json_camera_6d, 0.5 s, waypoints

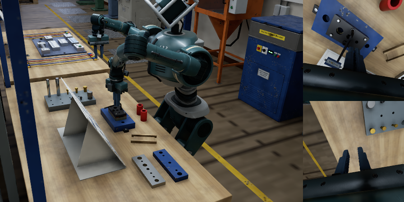R -305 -260 1821, -4 90 44, -90 16 -41, 22. L -172 11 1560, -3 90 44, 74 32 -59, 3. Base. Camera 809, 4 -90 -43
{"right": {"position": [-0.305, -0.260, 1.821], "rotation": [0.440, 0.405, -0.802, -0.897, 0.163, -0.410], "gripper": 0.022}, "left": {"position": [-0.172, 0.011, 1.560], "rotation": [0.669, -0.305, 0.677, 0.742, 0.316, -0.591], "gripper": 0.003}, "base": [0.000, 0.000, 0.000]}

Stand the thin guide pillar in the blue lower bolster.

{"right": {"position": [-0.305, -0.260, 1.821], "rotation": [0.440, 0.405, -0.802, -0.897, 0.164, -0.410], "gripper": 0.022}, "left": {"position": [-0.161, -0.006, 1.588], "rotation": [0.842, -0.262, 0.471, 0.539, 0.382, -0.751], "gripper": 0.026}, "base": [0.000, 0.000, 0.000]}
